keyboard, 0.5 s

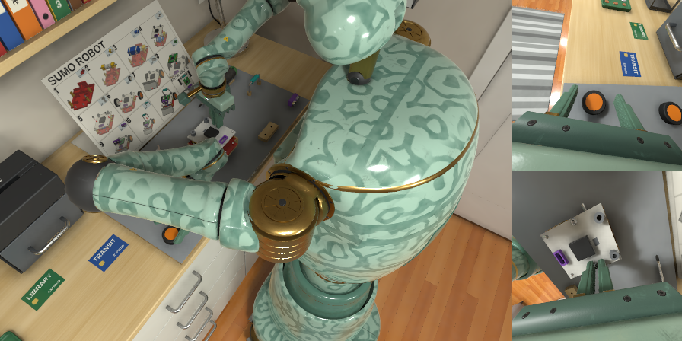R -105 813 745, 1 100 -1, -71 1 70, 8. L -206 842 421, -48 70 -52, -72 1 69, 66. Base. Camera 897, 0 82 58, 100 -1 0

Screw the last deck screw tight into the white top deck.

R> r1 s1 e56 x8
